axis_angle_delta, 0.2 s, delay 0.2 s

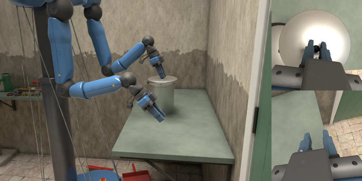R 529 -253 170, 67 -6 -74, -8 -100 0, 30. L 514 155 270, 40 -8 -91, -19 -98 0, 17. Base. Camera 589 -1239 584, -17 95 -28, 99 16 -3

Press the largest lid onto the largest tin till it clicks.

right position: 0.0 0.0 0.0
left position: -1.7 9.6 -0.6; rotation: 0.04 0.05 1.00 7.7; gripper: 0.0
base: 0.0 0.0 0.0
